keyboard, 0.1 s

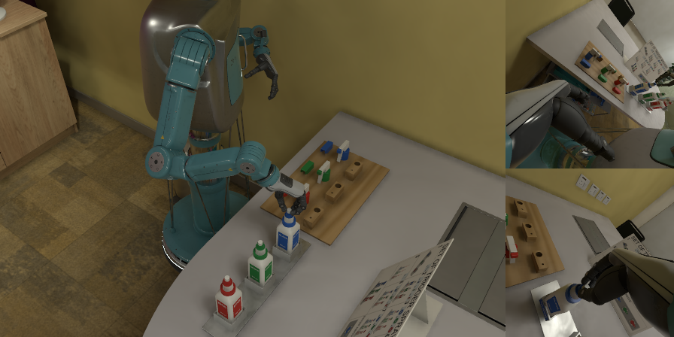R 96 1079 969, 1 100 0, 99 -1 -13, 9, tips 15 32 125, 21 56 126, 4 56 125. L 17 1097 1598, -46 22 -86, -77 -58 27, 96, tips 15 12 123, 21 -106 124, 4 -106 125. Base. Camera 1281, -1 69 72, 100 1 0

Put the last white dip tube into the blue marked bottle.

R> z14 thumb 0 -3 0 index 0 4 0 middle 0 5 0
